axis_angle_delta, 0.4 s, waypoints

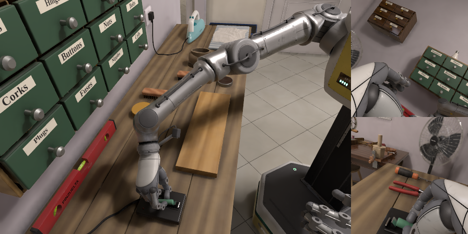R 812 -10 33, -21 35 -91, 68 72 12, 0, tips 18 40 122, 19 62 123, 7 48 70, -11 46 62. L 576 239 249, 22 -96 -18, -92 -14 -37, 104, tips 9 10 133, 25 -112 135, 7 -113 135, -11 -113 131. Camera 898 333 661, -28 -70 -66, -91 41 -6

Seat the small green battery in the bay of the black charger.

right position: -0.1 0.0 -1.0; rotation: -0.61 -0.80 0.01 3.5; thumb: 0.0 0.6 -0.2; index: 0.0 -0.3 -0.1; middle: 0.0 0.0 0.0; ring: 0.0 0.0 0.0
left position: 0.0 0.0 0.0; rotation: 0.65 -0.74 0.14 0.1
